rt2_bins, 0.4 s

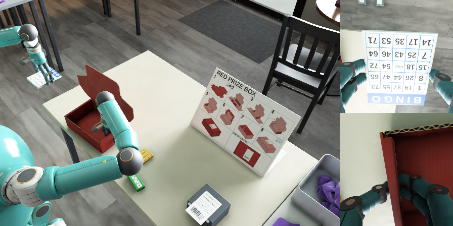R 484 -126 843, 1 0 -100, -3 100 0, 3, tips 0 -11 144, 12 8 146, -12 10 146. L 426 310 973, 0 1 -100, -3 100 1, 94, tips 0 58 146, 12 -53 147, -12 -52 147. Base. Camera 37 -922 1913, 50 49 -72, 71 -70 2

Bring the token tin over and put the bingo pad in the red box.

0 123 129 128 128 128 116 255 128 128 128 128 128 128 128 127 128 128 128 128 128 128 128 96 128 128 128 128 128 128 128 128 128 128 128 128
